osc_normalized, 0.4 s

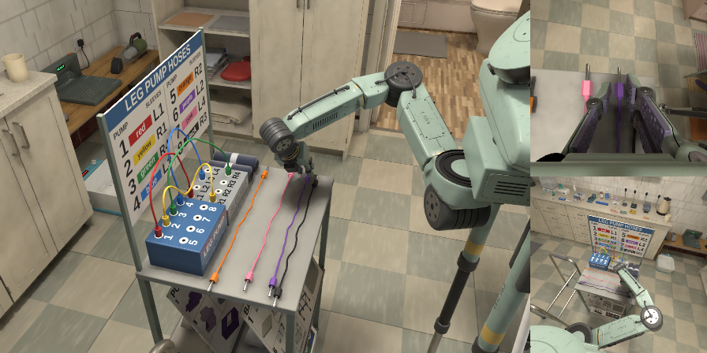R 597 -250 42, -25 -55 -79, -97 8 24, 22. Camera 479 859 858, 17 -78 -60, -98 -20 -1

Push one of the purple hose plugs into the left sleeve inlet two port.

[-0.021, 0.003, -0.087, 0.000, 0.000, 0.000, 0.64]
